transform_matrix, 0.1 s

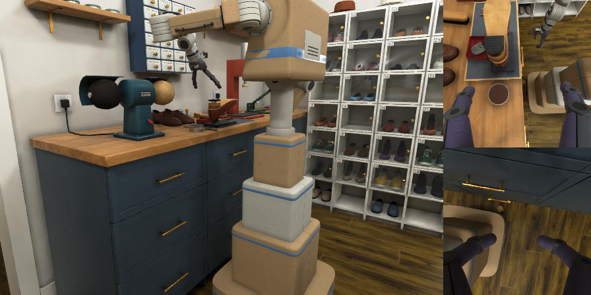R 227 -329 701, 25 4 -97, 14 -99 0, 58, tips 0 -38 137, 0 37 138. L 375 65 1134, 0 -57 -82, -100 0 1, 126, tips 0 75 146, 0 -74 147. Base. Camera -504 1154 1135, 57 -79 -22, -81 -59 0
right matrix: 0.958 0.135 0.253 0.227 0.130 -0.991 0.039 -0.329 0.256 -0.005 -0.967 0.701; gripper: 0.058; thumb: 0.000 -0.038 0.137; index: 0.000 0.037 0.138
left matrix: 0.007 -1.000 -0.002 0.375 -0.819 -0.004 -0.574 0.065 0.574 0.006 -0.819 1.134; gripper: 0.126; thumb: 0.000 0.075 0.146; index: 0.000 -0.074 0.147
base: 0.000 0.000 0.000

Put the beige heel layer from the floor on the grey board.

right matrix: 0.958 0.136 0.254 0.225 0.130 -0.991 0.040 -0.329 0.257 -0.005 -0.966 0.701; gripper: 0.059; thumb: 0.000 -0.038 0.138; index: 0.000 0.036 0.138
left matrix: 0.007 -1.000 -0.002 0.373 -0.819 -0.004 -0.574 0.065 0.574 0.006 -0.819 1.134; index: 0.000 -0.075 0.147
base: -0.031 -0.005 0.000
